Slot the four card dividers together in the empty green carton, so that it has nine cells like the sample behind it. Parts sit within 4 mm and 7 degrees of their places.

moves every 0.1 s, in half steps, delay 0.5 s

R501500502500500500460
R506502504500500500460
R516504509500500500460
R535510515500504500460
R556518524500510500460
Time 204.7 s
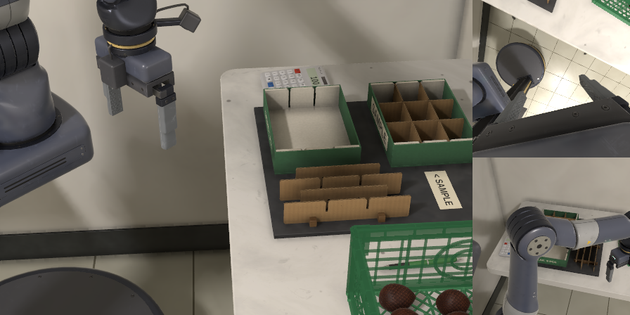C536 R459655479500600499568499427110e405570538

R576524534500516500460
R592530541500522500460
R601534543500526500462
R601532543500526500500
R604532545500526500500
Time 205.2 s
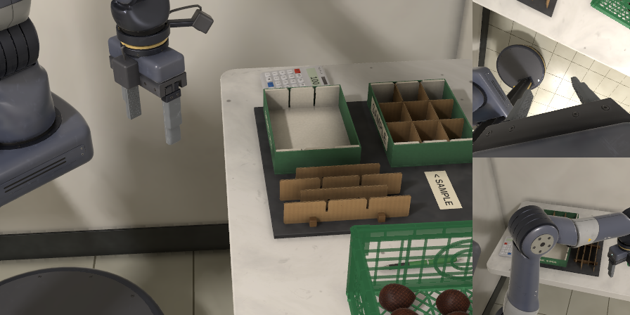C536 R467657482500600499565499424071e409571537

R602534545499526498500
R601534543499526498500
R599534542502526499500
R594536540502524499500
R589540539499524498500
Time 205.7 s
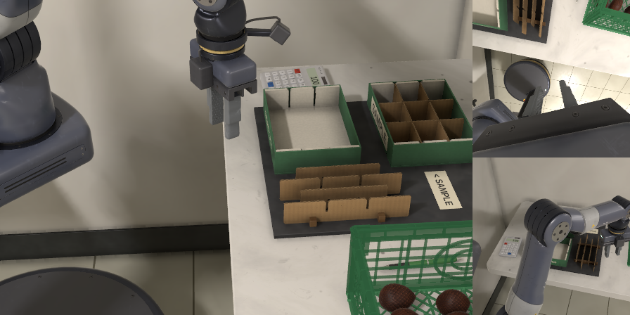C536 R494666493499600499546500411026e426577533

R582544536499522498500
R574548532499522498500
R564554528499520498500
R551556524500516500500
R538562516502512499500
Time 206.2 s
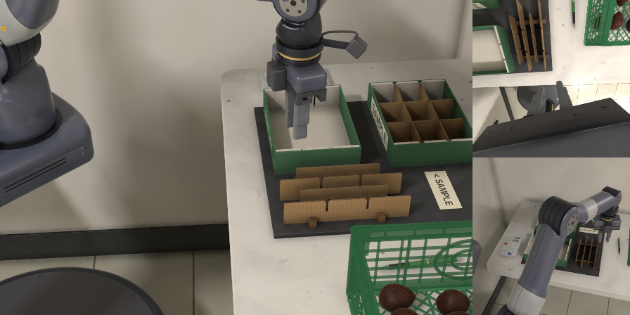C536 R521676505499600500524500403024e446590533

R521566509501508497500
R508558504
R501544502
R497528499
R497514499
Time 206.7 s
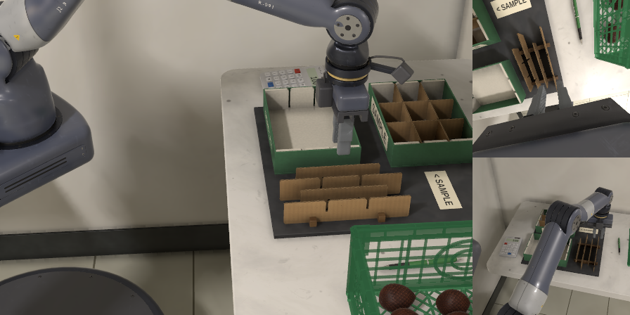C536 R536690511499600500508500400024e459602534

R498506501
R498502501
hold
hold
hold
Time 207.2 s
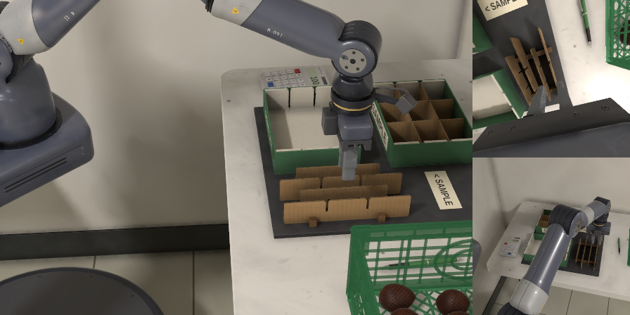C536 R538703512500600500506500400024e464609533

hold
hold
R496496501
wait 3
R499508498
R501520497
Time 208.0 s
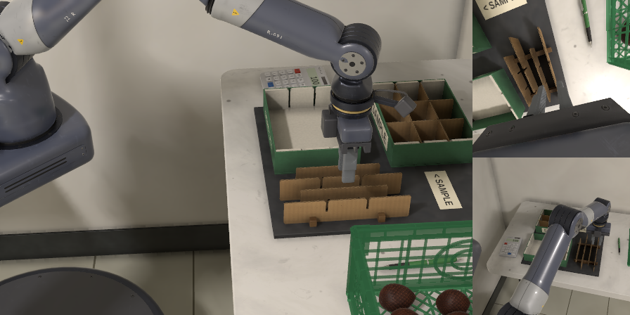C536 R538703512500600500506500400024e464609533

R502532495
R502540495
R502542495
R503540497
R499540498
R499536498
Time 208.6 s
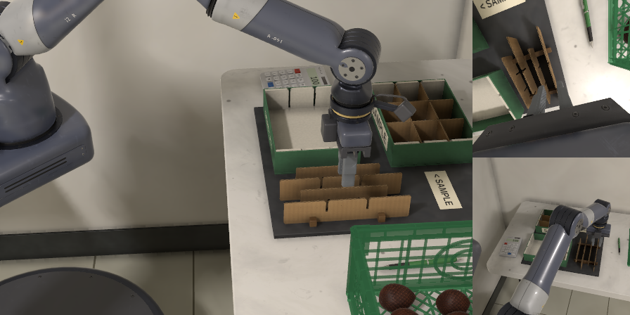C536 R539707511500600500506500400024e465611533

R498524501
R498514501
R498506501
hold
hold
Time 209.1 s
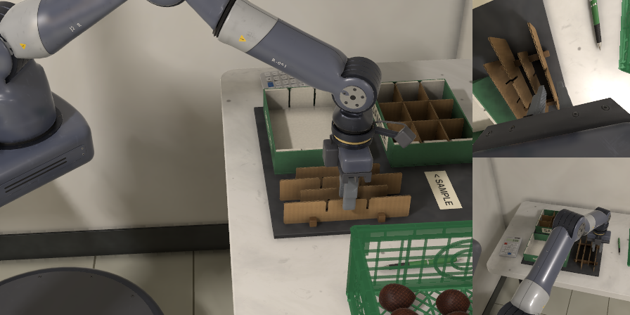C536 R539718510500600500506500400024e468617531

R498498501498500501476
hold
R499498503500500500500
hold
hold
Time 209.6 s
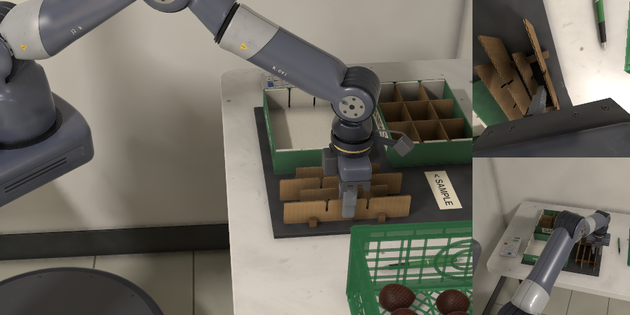C536 R539721510500600500506500400024e469619531

hold
hold
hold
R498486501
R498470501
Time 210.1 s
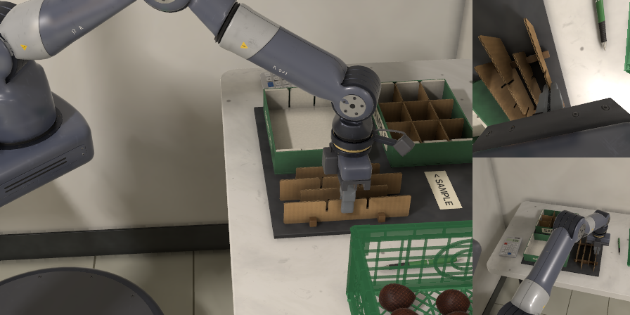C536 R539721510500600500506500400002e469619531

R498446501
R499428503500498500500
R497426520500486500500
R496432542500472500500
R493456562501456502500
R492478576501442502500
R492492582502436499500
R492496582502436499500
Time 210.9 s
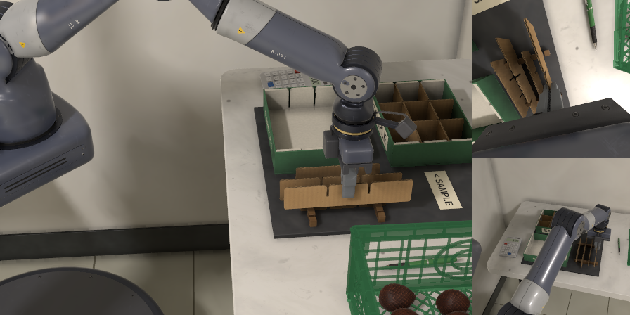C536 R539708511500600500508500400002e466611533

R493498584500436500500
R492500582500436500500
R494498581502436499500
R492498582502436499500
R492500582502434499500
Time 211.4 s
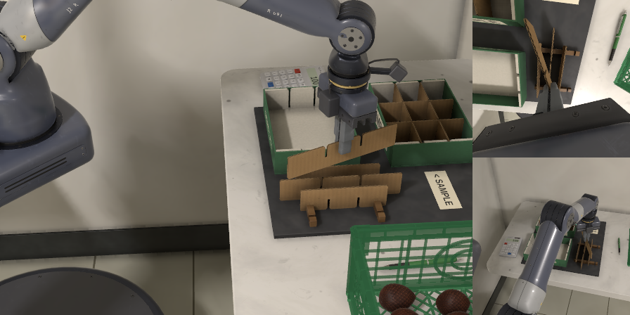C536 R538700528500600500548500413002e463605541

R492500582502434499500
R492500582500440500500
R492504576500450500500
R494514560500470500500
R495520538
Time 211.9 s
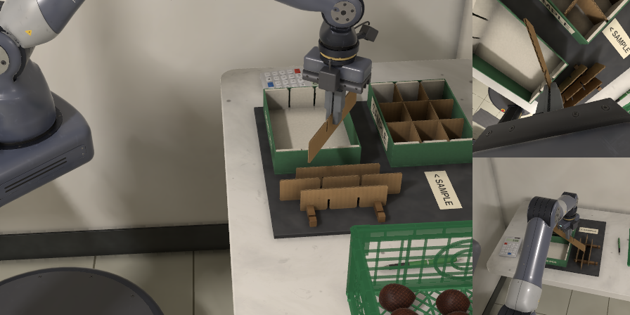C536 R536700553500600500593500463002e462602555

R496518518502498499500
R498510505
hold
hold
hold
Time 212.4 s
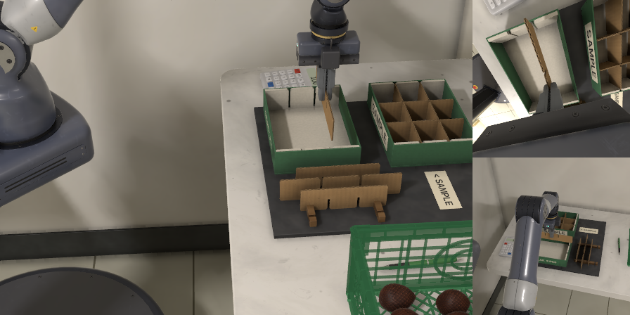C536 R535702571500600499600500505002e462602563

R499498498
hold
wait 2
R500502500
R500508500
R500510500
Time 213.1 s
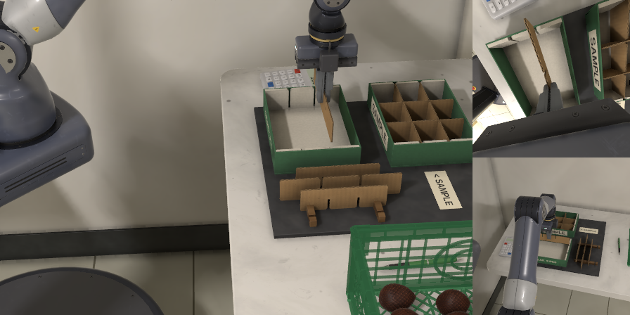C536 R535705574500600500600500506002e462603564

R499512498
R499512498
R497512499
R498514501
R500518500
R500522500
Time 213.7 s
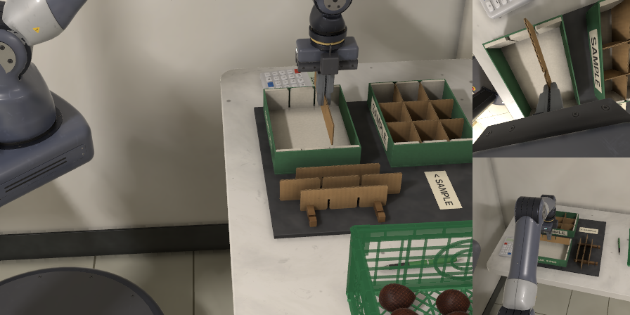C536 R535707574500600500600500506002e463605564

R497524499
R497526499
R499526498
R497522499
R498518501
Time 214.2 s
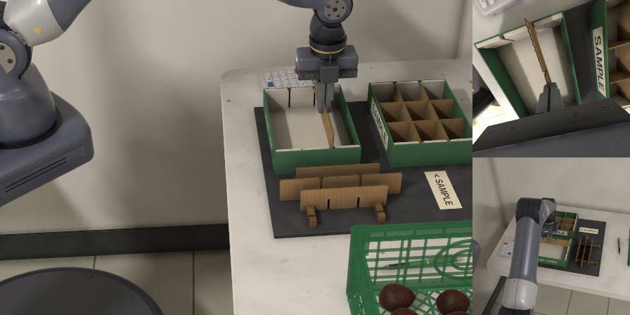C536 R535711574500600500600500506002e465606564

R500512500
R500508500
hold
hold
R497500499501500502500
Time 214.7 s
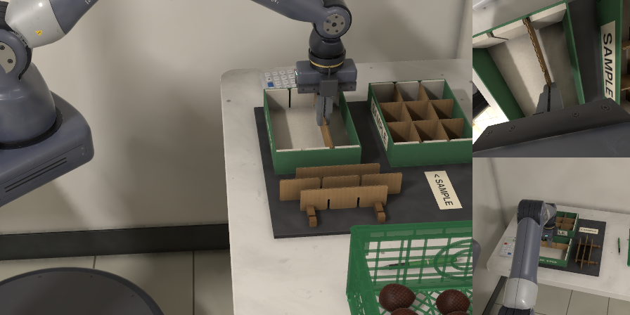C536 R535718573500600500600500506002e467610564

hold
hold
R498500501502500499510
hold
hold
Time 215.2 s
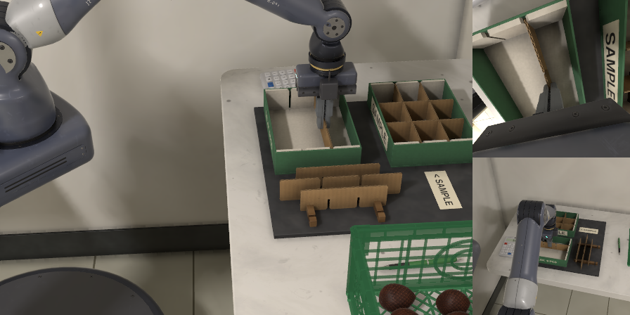C536 R535720573500600499600500506002e468611565

hold
hold
hold
R499496498500500500512
R499486498
R499470498500502500500
